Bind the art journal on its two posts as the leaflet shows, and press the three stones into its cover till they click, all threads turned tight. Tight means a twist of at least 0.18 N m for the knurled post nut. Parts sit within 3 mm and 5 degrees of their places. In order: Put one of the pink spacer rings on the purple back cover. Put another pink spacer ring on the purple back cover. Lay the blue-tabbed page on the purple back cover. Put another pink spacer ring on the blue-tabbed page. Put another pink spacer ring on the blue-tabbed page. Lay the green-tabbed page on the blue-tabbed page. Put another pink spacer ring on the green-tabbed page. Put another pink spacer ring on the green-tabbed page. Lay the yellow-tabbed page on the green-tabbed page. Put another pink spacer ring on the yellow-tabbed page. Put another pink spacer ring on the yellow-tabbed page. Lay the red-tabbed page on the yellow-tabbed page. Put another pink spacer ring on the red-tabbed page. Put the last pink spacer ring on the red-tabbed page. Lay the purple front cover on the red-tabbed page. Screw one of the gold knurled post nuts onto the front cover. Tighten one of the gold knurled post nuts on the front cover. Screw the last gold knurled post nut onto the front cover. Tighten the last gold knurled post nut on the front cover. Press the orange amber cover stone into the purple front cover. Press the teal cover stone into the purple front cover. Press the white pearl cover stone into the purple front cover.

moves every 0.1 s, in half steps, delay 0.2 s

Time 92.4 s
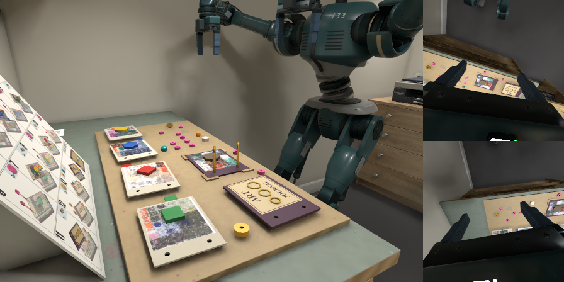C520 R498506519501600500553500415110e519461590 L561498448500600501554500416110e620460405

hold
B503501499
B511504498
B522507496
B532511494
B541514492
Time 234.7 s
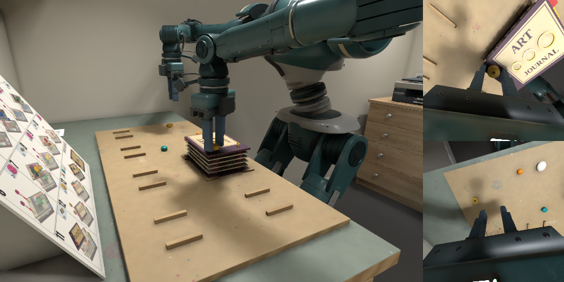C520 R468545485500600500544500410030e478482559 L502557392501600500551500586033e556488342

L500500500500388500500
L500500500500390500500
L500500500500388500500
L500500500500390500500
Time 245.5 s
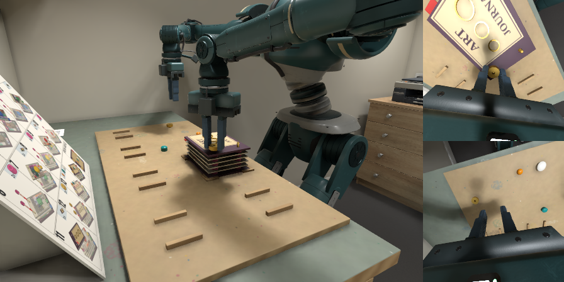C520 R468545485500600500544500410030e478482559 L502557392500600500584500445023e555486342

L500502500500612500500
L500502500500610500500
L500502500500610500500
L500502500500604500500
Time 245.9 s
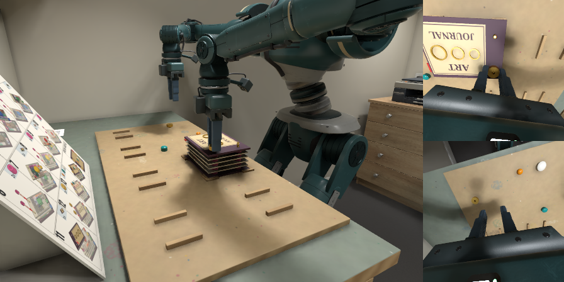C520 R468545485500600500544500410030e478482559 L502557392500600500516500401023e555485342

L500502500500564500500
L500502500500524500500
hold
hold
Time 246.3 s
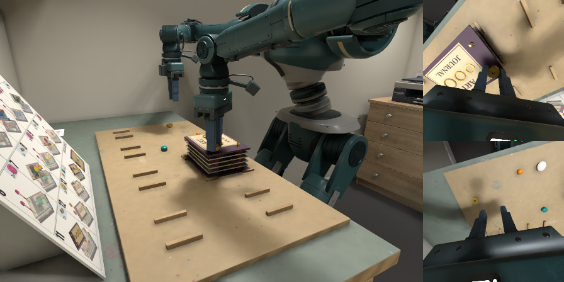C520 R468545485500600500544500410030e478482559 L502557392500600500457500410023e555484342

L500502500500498500510
hold
hold
hold
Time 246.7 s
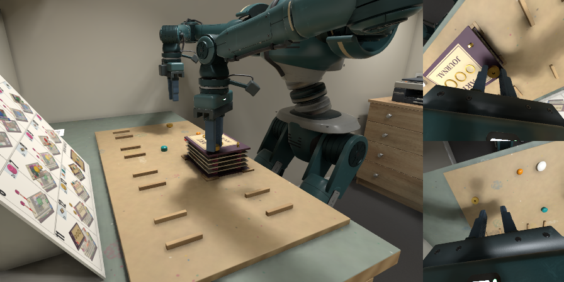C520 R468545485500600500544500410030e478482559 L502558392500600500456500410030e555484342

L498498500500492500500e498492502
L500498500500454500500
L500500500500412500500
L500500500500392500500
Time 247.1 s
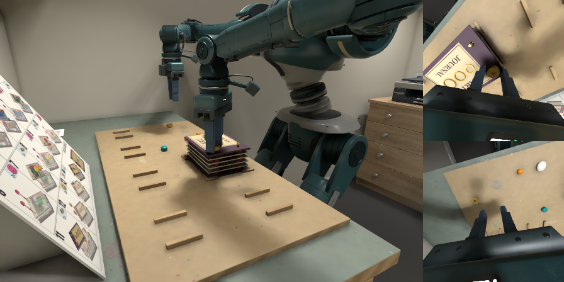C520 R467545485500600500544500410030e478482559 L502558392500600500463500407033e555484342

L498500500500388500500
L500500500500388500500e502504498
L500500500500388500500
L500500500500390500500
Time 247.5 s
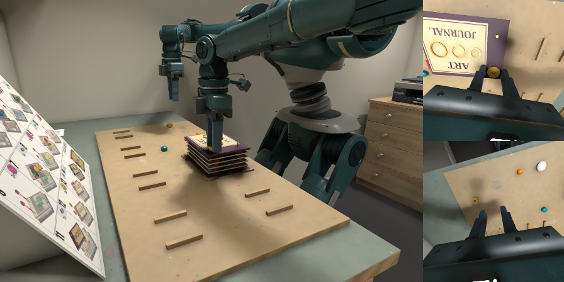C520 R468545485500600500544500410030e478482559 L502558392500600500540500408033e555485342

L500500500500390500500e502502498
L500500500500388502500
L500500500500390502500
L500500500500390500500
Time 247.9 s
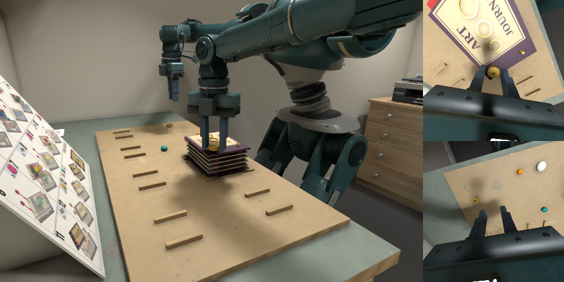C520 R467545485500600500544500410030e478482559 L502557392500600500595500469033e555486342

L500500500502388500500e500500500
L500500500500390500500
L500500500500390500500
L500500500500388500500
